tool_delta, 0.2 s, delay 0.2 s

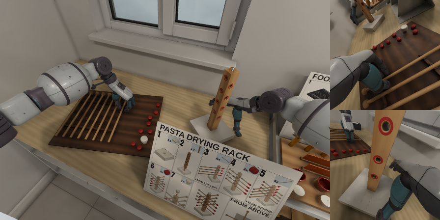R 277 609 486, -24 97 -10, -39 0 92, 119, tips 21 -44 130, 30 160 131, 6 160 132. L -232 653 612, -20 98 3, -97 -20 13, 17, tips 21 -39 153, 33 -76 154, 9 -77 154. Base. Head 17 48. Camera 685, 0 74 67, 100 0 0

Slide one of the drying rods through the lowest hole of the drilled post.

R500500500500500500500t500500500i500499500m500500500 L500500500500500500489t500494500i500504500m500504500 B500500500
